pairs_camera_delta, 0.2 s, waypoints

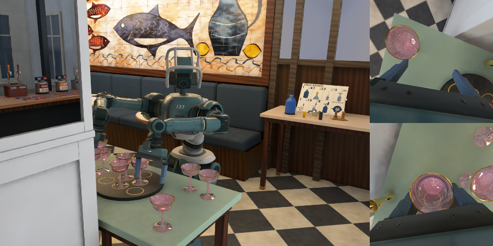R -464 151 1580, -27 94 21, -2 -23 97, 93. L -141 216 1257, -14 99 3, -88 -13 46, 110. Base. Camera 1512, 2 -97 -23

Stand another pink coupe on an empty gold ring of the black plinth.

R: position x=+35 y=+3 z=-10 rotation rx=+0.0 ry=+0.0 rz=-0.1 grip=-8 | L: position x=+33 y=+20 z=-45 rotation rx=-0.2 ry=+0.0 rz=+0.0 | base forward=+0 left=+0 turn_left=+0.0
